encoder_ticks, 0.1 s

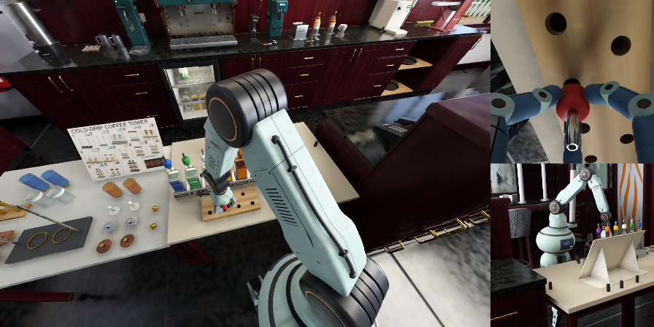R joints -18 38 119 -5 18 76, 390 133 828, 0 0 -100, 60 -80 0, 24, tips 0 -19 146, 18 10 146, -17 11 146. Torso joints 305. Base. Camera 40 179 1552, 58 -26 -77, -41 -91 0
1845,2483,3400,1989,2249,2910,24,0,-19,146,18,10,146,-17,11,146,305,0,0,2048

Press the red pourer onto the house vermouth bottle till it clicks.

1859,2424,3408,1993,2302,2896,9,0,0,136,-5,-3,131,7,-5,131,305,0,0,2048
